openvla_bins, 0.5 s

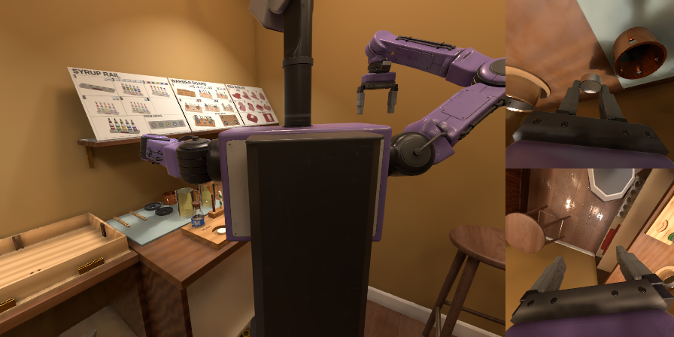R 437 -207 802, 4 97 23, -100 2 8, 94. L -244 61 1225, -4 78 62, -98 8 -17, 37. Base. Camera 428, -4 -97 -23

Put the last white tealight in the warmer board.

128 128 128 128 128 128 255 194 117 64 129 146 131 69 128 128 128
